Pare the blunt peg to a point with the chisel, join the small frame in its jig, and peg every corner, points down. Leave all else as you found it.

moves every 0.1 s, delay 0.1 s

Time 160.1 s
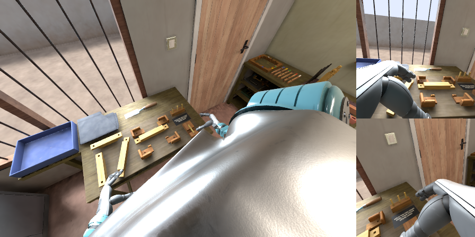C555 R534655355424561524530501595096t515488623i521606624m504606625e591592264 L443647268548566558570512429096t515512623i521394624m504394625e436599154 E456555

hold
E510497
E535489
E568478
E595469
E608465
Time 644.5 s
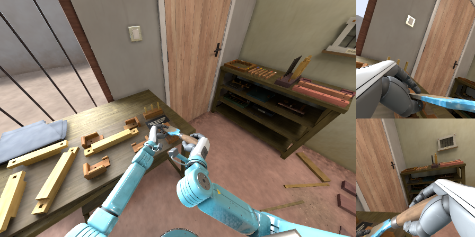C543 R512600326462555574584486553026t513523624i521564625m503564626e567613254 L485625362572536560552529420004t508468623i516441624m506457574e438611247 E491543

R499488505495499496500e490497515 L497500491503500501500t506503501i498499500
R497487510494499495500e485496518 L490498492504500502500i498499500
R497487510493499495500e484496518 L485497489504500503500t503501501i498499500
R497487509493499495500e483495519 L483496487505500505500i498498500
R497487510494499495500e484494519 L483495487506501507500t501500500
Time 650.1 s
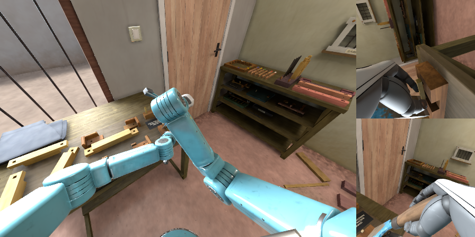C543 R500579349478587544574485566026t512523624i521564625m503564626e534594284 L487629362454553571416500446010t515471624i515435625m506456574e428587278 E491543

L506501504
L505498504
L503496503
L502496502
L502496502
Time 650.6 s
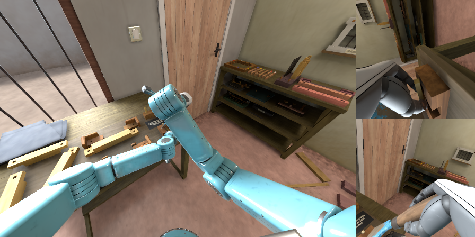C543 R499579351479588542574486566026t512523624i521564625m503564626e533593286 L489629364454553571416500446011t515472624i515435625m506456574e431587279 E491543

L502497502
L503497502
L503498502
L503498502
L503498502t501499500
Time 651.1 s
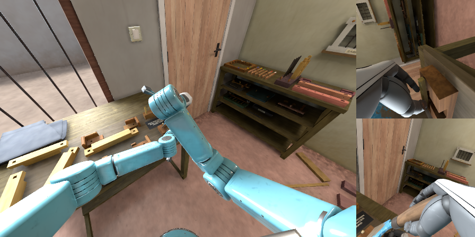C543 R499579351479588543574486566026t512523624i521564625m503564626e534593286 L490627365454553571416500446011t515472624i515435625m506456574e432586279 E491543

L504498502e503496504
L504499502
L503500502
L501498499
L499495496
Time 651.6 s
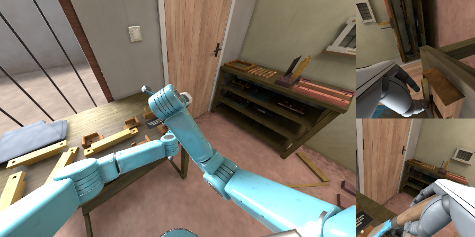C543 R499579351479588543574486566026t512523624i521564625m503564626e533593286 L492627365454553571416500446011t515471624i515435625m506456574e434585281 E491543

L495496493
L493499492
L494505495
L497508498
L500507500
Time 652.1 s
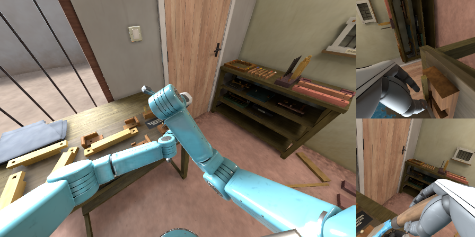C543 R499579351479588543574486566026t512523624i521564625m503564626e534593286 L490626363454553571416500446010t515471624i515435625m506456574e430585280 E491543

hold
hold
hold
L502501500499501500500
L504503501
